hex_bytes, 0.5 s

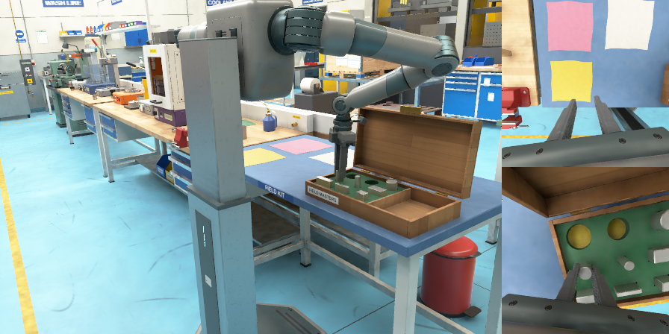R 305 496 1464, -5 100 -1, 22 0 -98, 28. L 32 198 1928, 0 100 0, 65 0 -76, 41. Base. Camera 566, -2 30 96, 100 5 0

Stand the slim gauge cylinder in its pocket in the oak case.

8017FE824800800800DC6800800800800800800AED800800800
